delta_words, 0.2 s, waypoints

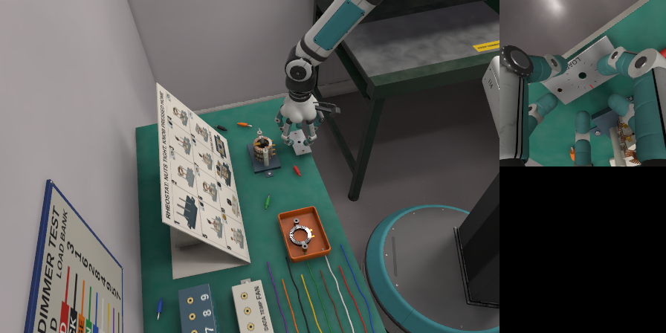R 84 833 773, 0 100 0, -98 0 -22, 58, tips 0 -38 146, 35 -11 147, 22 30 146, -22 30 146, -35 -11 146. Camera 884, -6 78 62, 100 7 0

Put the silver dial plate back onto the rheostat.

R down 6 near 1 tipaway 0 open 21t500489500i512496500m507510500r493510500l489496500
